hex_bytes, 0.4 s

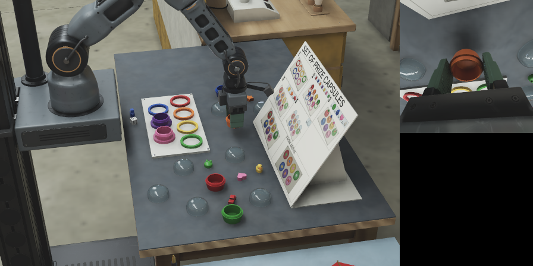R 81 1039 1672, 1 100 0, 15 0 -99, 52. Base. Camera 1084, -1 55 84, 100 2 0

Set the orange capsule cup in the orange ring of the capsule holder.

57E5D768D8008008007B3800800800
